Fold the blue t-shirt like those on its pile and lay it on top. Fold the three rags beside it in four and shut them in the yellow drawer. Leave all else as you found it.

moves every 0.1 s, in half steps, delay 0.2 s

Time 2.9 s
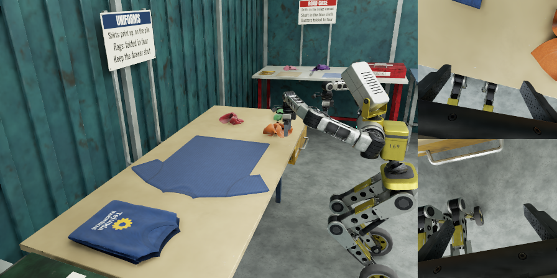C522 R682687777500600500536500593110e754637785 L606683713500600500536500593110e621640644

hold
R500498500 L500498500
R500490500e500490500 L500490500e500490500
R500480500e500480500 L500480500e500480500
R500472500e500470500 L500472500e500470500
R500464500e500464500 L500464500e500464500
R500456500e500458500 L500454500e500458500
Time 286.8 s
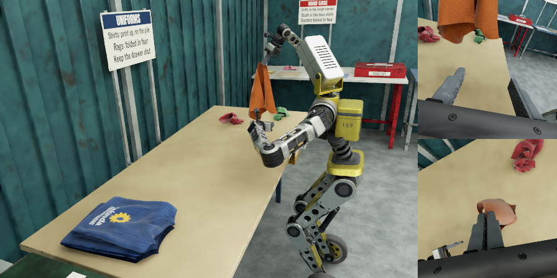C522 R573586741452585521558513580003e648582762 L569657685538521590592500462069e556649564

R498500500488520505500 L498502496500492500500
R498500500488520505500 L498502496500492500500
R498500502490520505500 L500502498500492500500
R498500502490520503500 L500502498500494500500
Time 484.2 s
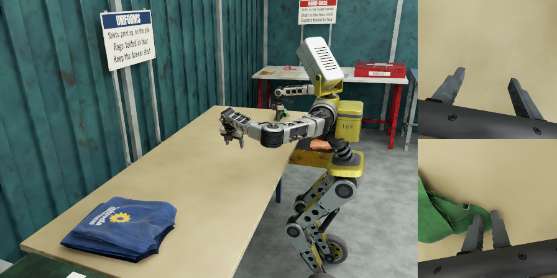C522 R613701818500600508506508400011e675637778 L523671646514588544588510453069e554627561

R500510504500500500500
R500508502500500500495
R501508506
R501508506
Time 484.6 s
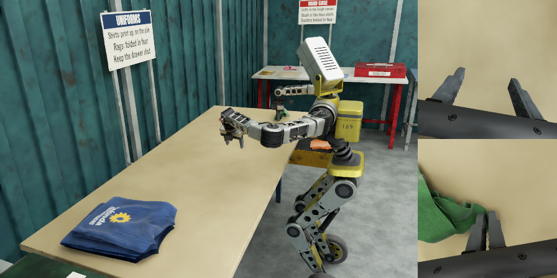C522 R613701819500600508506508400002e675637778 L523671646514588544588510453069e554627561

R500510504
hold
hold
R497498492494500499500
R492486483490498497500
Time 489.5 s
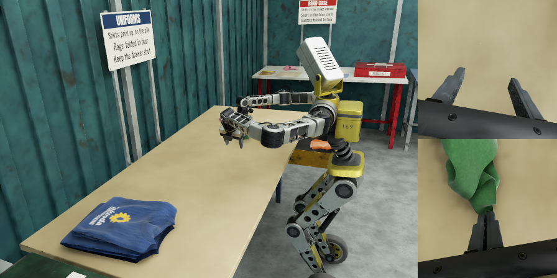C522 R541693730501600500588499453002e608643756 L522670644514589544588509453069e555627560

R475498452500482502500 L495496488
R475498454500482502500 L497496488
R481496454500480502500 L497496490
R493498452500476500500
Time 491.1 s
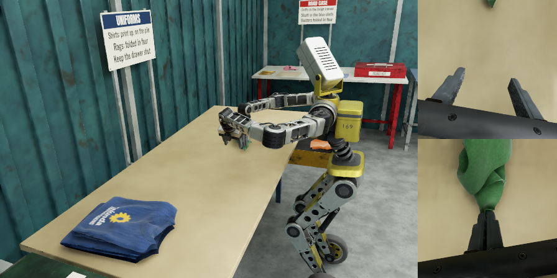C522 R543692690500600500597500525002e596643740 L521669641515588545588509453069e556627559

R544500474498470500500 L500500502
R543500490498472500500 L503500506498502502500
R545500504500474500500 L505500510496504504500
R545500510500476498500 L505498512496506504500
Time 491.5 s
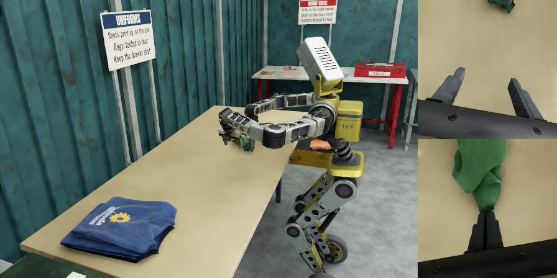C522 R552692685500600499589501546002e597644742 L521669641515588544587509452069e556627559

R545500510500474498500 L505500512496506504500
R543500510500474500500 L503500510496504504500
R543500510500474500500 L505500510496504504500
R545500510500474500500 L505500512496504504500
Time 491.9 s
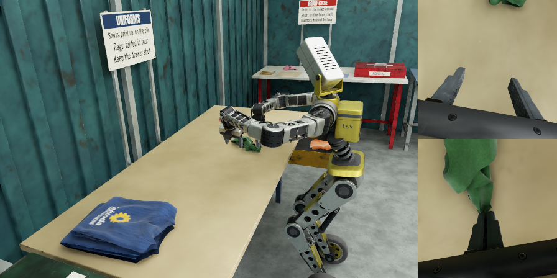C522 R562692687500600499578501562002e601645748 L522669644514590541585511448069e554626561

R542500516500476500500 L508500515496506504500
R537500528496476502500e532494539 L511502525494506505500
R532500539492476505500 L514502535494504505500
R530500543492478505500 L516502539494504505500
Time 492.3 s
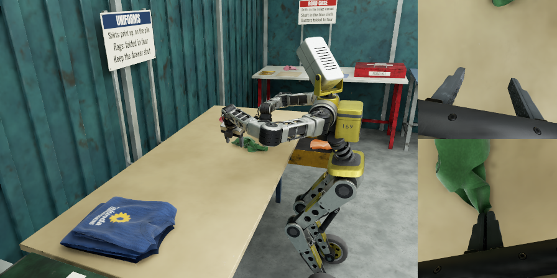C522 R571692691499600498565502576002e607645755 L524669647512592538582512445069e553625564

R530500543492478505500 L518502536494506505500
R530500543492476505500 L516504537494506505500
R530500543492476505500 L516504537495504507500e485488532
R530500543492476503500 L516502537495504507500e487484531
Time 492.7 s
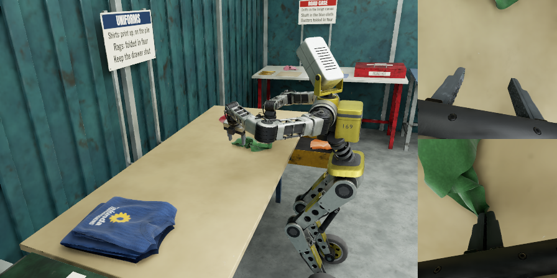C522 R578692700495600492551509585002e619645765 L527670656510594533580512441069e549624571

R529502545490478505500 L518502540494506505500
R521502552491478509500 L521504546494506501500
R516500555489478511500 L521502550494506501500
R514500555487476511500 L521502552492504501500
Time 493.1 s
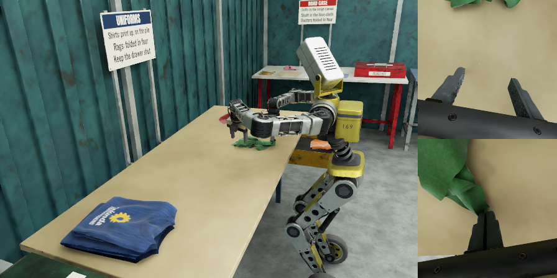C522 R584692710493599484535517592002e634645774 L531670665509595529577512438069e546622579

R514500557487476511500 L523502554492504501500
R516500557487478511500 L523502554492506503500
R516500557489478513500 L523502552494506503500e492488559
R516500557489478513500 L523502552494506501500e494488563
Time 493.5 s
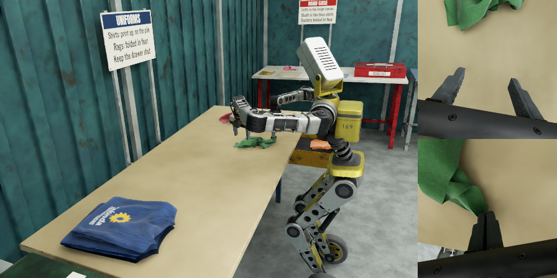C522 R587692722488596473518529594002e653643778 L536671676509597523574509434069e542620592

R511500545491482509500 L518502542494504501500e497490553
R506502523494490505500 L510502521
R501500506
hold
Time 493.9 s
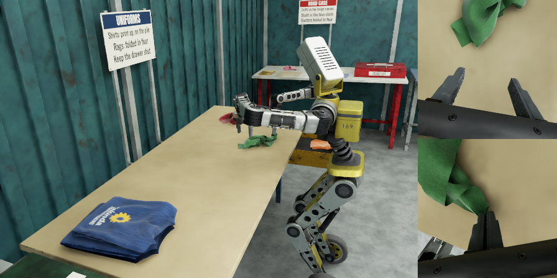C522 R590693732485593465504536593002e664641779 L540671685508598519573507432069e542618602

hold
R502500498501498506500 L501504526502506502497
R504498496501498512500 L501508550504510504493
R506498497501500514500 L504510562504512504500
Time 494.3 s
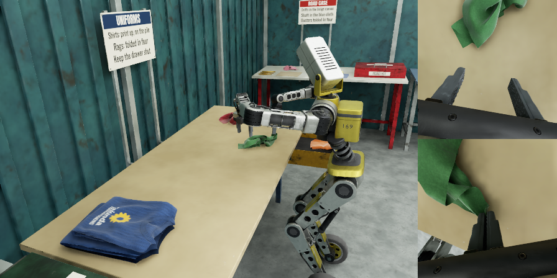C522 R590692731484592466503535594002e665640779 L540671686508598520572508431066e542618604

R504498498501500514500 L504508560502510504496
R504498498501500514500 L502510558502510504500
R504498498501498512500 L502510560505510506496
R506498497501498512500 L504508560505512506500e511500549
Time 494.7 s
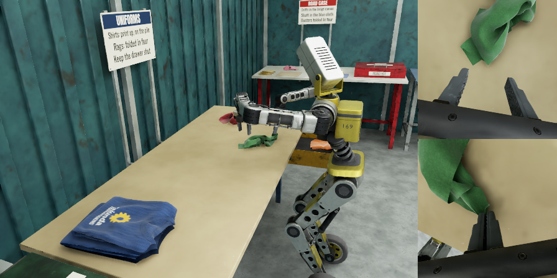C522 R590692731474591467499534594002e670639779 L541673699507598521565511425058e542620616

R506498497501500514500 L504508560504512504496
R504498498501500514500 L502508560504510504500
R504498498501500512500 L504510556504510504500
R502498498501498508500 L501506534502506504500
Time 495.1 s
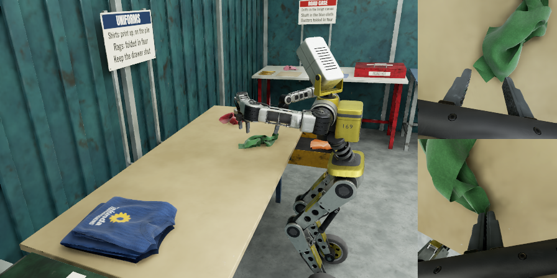C522 R591691730465588468496533594002e676637778 L542675712506597523558515420050e545622628

hold
hold
R500500500
hold
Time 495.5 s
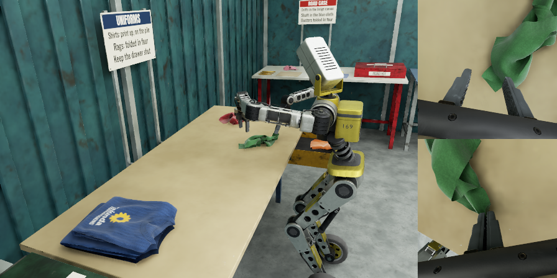C522 R592691730463587468494532595002e678637778 L542676717506597524556517419050e546622632

hold
L519510514490500501496
L537520530480498502493
L546524538476496502500
L544524534476496502497
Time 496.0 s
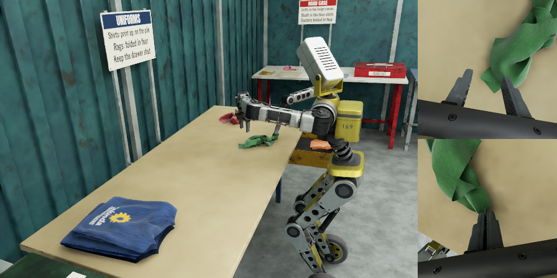C522 R592691730463587468494532595002e677637778 L546678720505598517556512418043e550623638

L544524534476496502500
L544522534476496504500
L528514521
L509504507496500500500
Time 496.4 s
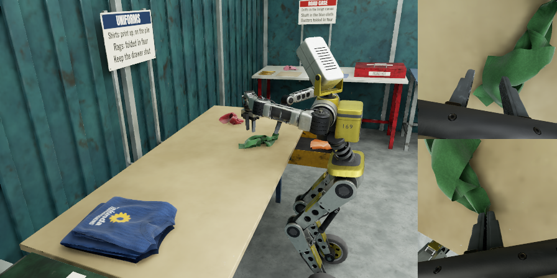C522 R592691730463587468494532595002e677637778 L555683727502600499559498419040e562625656

hold
hold
L502504500500514500500
L500506500500526500500
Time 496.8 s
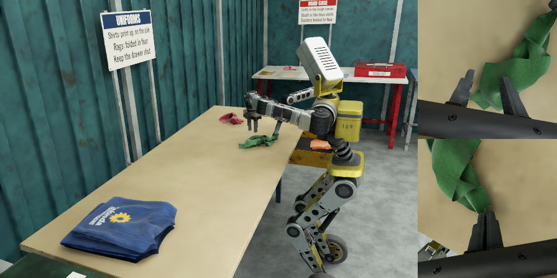C522 R592691730463587468494532595002e677637778 L557684728502600497559496419040e564626658

L500508500500530500500e502498504
L502508500500532500500
L500508500498532500500
L500508500498530500500
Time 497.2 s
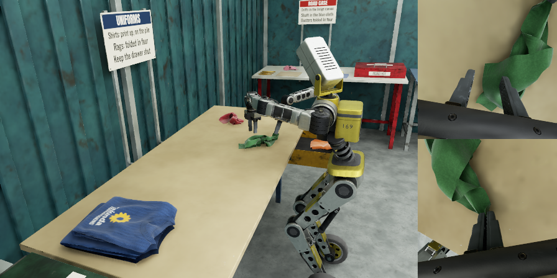C522 R592691730463587468494532595002e678637778 L557685728502600497540496409040e564626658

L500508500500530500500
L502508500500530500500
L500508500500530500500
L500508500498532500500
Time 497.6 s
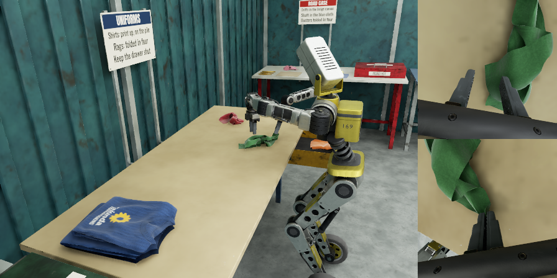C522 R592691730463587468494532595002e678637778 L557687728501600496518496402040e565627659

L500508500498532500500
L502510500500528500500
L502522498500516500500
L500536496500506500500
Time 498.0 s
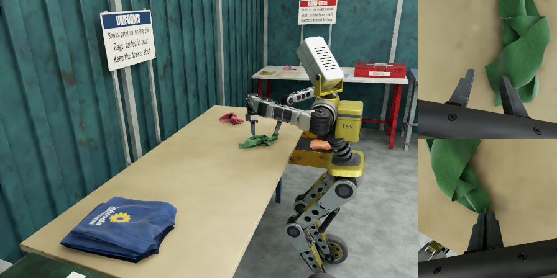C522 R592691730463587468494532595002e678637778 L557689728500600495496495400040e565628659

L500542496e498516498
L500540496e498514496
L500524496
L500508498
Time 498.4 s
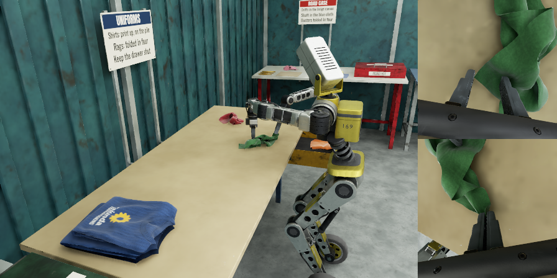C522 R592691730463587468494532595002e678637778 L557697727499600495493495400040e565632659

hold
hold
L493502507500500500506
L485502510
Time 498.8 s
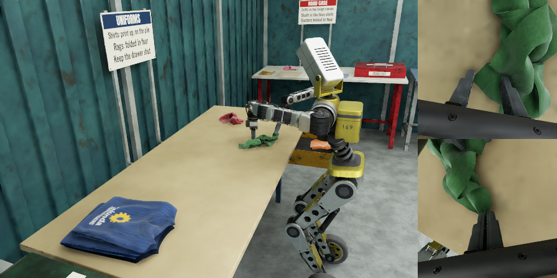C522 R592691730463587468494532595002e678637778 L557698727499600495493495400040e564633659

L491500507
L496500502
hold
hold
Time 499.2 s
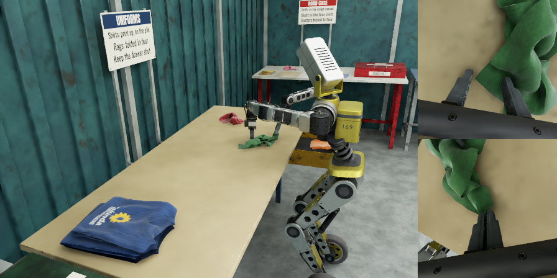C522 R592691730463587468494532595002e678637778 L555698728500600495493495400046e566633660

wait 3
L500504500
L500508500
L500510500
L500508500
L500508500
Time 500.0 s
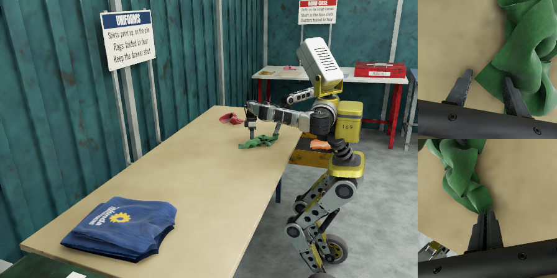C522 R592691730463587468494532595002e678637778 L555699728499600495493495400046e567634660

L500508500
L500508500
L500508500
hold
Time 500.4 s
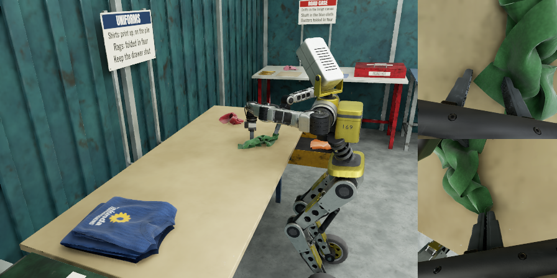C522 R592691730463587468494532595002e678637778 L555701728499600495493495400046e567635661

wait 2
L500506498500500500496
hold
L500506496500500500496
L500506496
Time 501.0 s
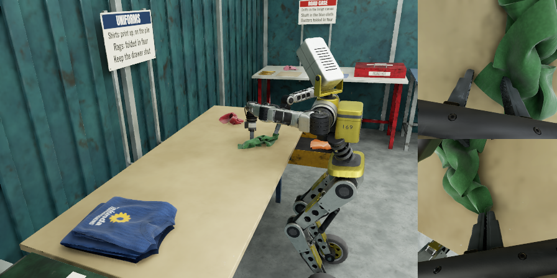C522 R592691730463587468494532595002e678637778 L555701728499600495493495400042e567635661

L500506496500500500497
L499506494
L499506494502500498496
R500500500
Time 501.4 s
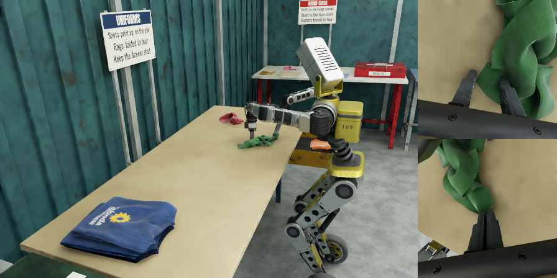C522 R592691730463587468494532595002e678637778 L555701727499600494493494400035e566635660

L500508496500500500497
L499508494500500500500
L500508496502500500497
L500508496
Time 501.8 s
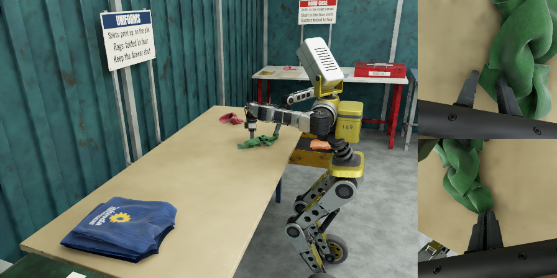C522 R592691730463587468494532595002e678637778 L555701726499600494493494400028e565634659

L500508496500500498496
L499508494
L500508496502500500497
L499506494
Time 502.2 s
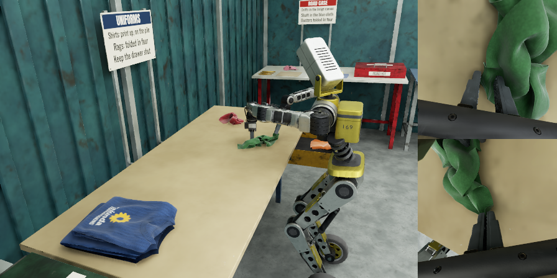C522 R592691730463587468494532595002e678637778 L555700726499600494493494400021e564634658

L499508494500500500497
hold
L500506496500500498496
L499506494
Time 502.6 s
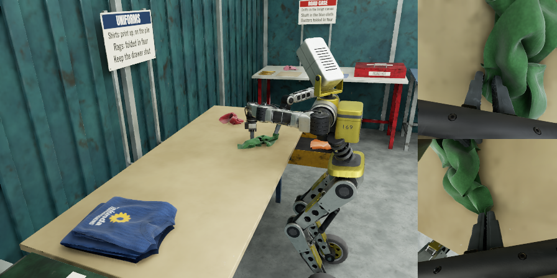C522 R592691730463587468494532595002e678637778 L555700725499600495493495400015e563634657

L500508496502500500497
L499508494
L497506494500498500495
L497506492
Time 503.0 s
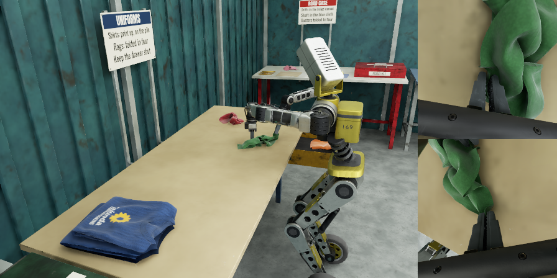C522 R592691730463587468494532595002e678637778 L555700724499600495493495400006e561634656

hold
L500508496
hold
hold
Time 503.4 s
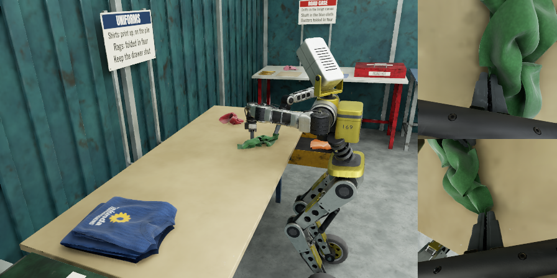C522 R592691730463587468494532595002e678637778 L555700723499600495493495400002e561634655

R494488503502496500500 L493490493506500499500
R490474505504490500500 L486472485512498499500
R488468503506486497500e480492506 L482458484516496498500
R488468503506486497500 L484454485516498498500
R488470505504488500500 L485456487514498499500
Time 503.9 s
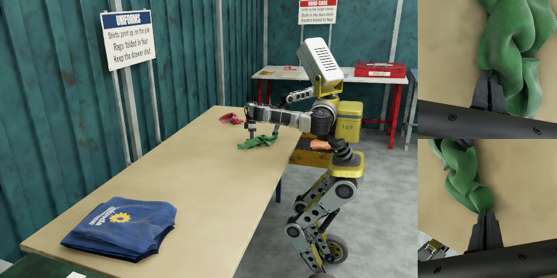C522 R590688731464588468490530595002e675637778 L553697721499600501494501400002e555630648

R488470505504488500500 L484456485514496499500
R480464504509482505500 L482454478514488501500
R470458503513478511500 L479450468514480501500e474466442
R466454503516476515500 L478450464512476501500
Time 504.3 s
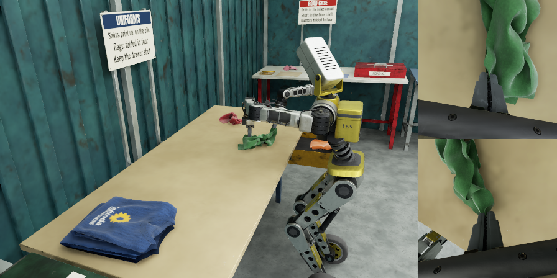C522 R588681732468589468480527594002e670636779 L550687718500599512497512401002e549625638

R466454505516476515500 L480450464512476501500
R468454505516476515500 L480452464512476501500
R466454505516476515500 L478450464512476501500
R466454503516476515500 L478450464512476501500
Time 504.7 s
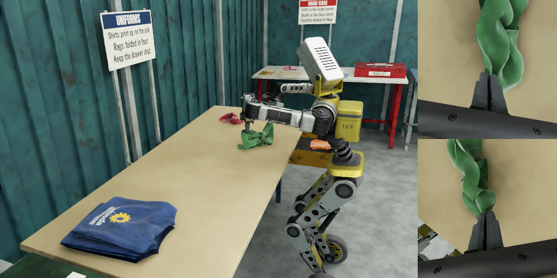C522 R581671733465589472462513591002e663635780 L545676710496598521514522403002e545619625

R466454503515476513500 L478450464512476501500
R466454503515476513500 L478450464512474501500
R466454503516476515500 L478450464512476501500e501472446
R470454501516478515500 L481448470514478501500
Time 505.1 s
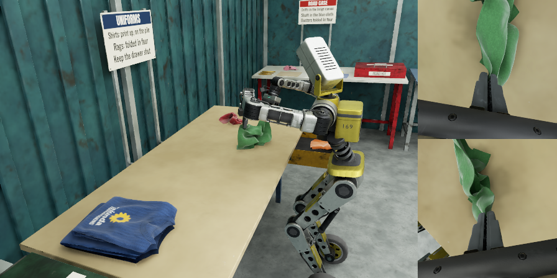C522 R574661734461589476445499584002e655634780 L540665702491595529531531410002e543614613

R472452497516482515500 L485446475516478498500
R471450495516484515500 L486446477516478498500
R471450495516484515500 L485448475516480498500
R473450495516484515500 L485446475516480498500
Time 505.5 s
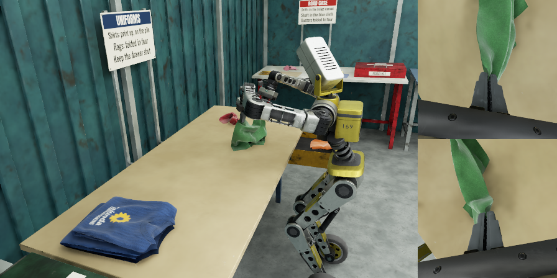C522 R567650733455587479434483573002e648631779 L536653696485592537546540421002e544610603

R473448495516484515500 L486446477516478498500
R473448493518484514500 L486446477516478498500
R471450495518484514500 L486448477516480498500
R471450493516484515500e475474490 L485446475516480498500e513484465
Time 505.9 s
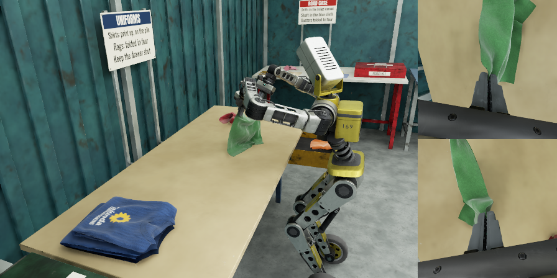C522 R561639732448584483428468562002e641627777 L533642691479587545558548434002e545608594

R471450495516484515500 L485446475516480498500e513482467
R473448495516484515500 L485446475516480498500
R473448493516484515500 L483446476516480498500
R471448493518484514500 L483446476516478498500
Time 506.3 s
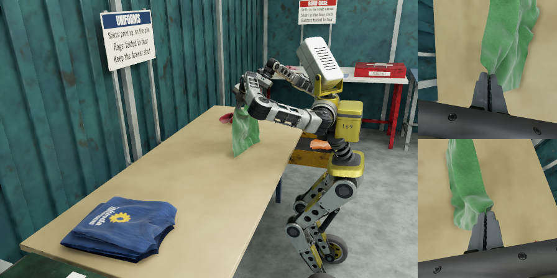C522 R555628731441580487426453548002e636622775 L530630686473581552567554450002e547605587

R473452495516484515500 L486450477514480499500
R483470496509490509500 L492468485508488501500
hold
hold
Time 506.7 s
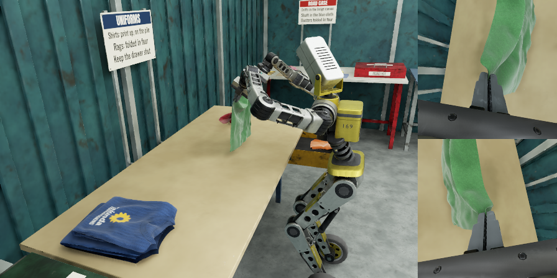C522 R549618730435575488426441533002e631618773 L527619680466576556574558466002e549603582

hold
hold
hold
R502500502 L498500500
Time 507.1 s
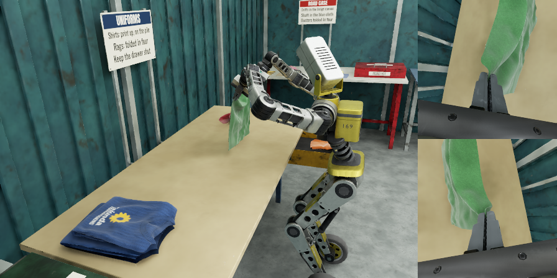C522 R549617730435575488426441533002e631618773 L527618680466575556574559467002e549603582

R503500506 L498498496502500500500
R503500508 L497498492
R503500510 L497498490
R505500510 L497500492
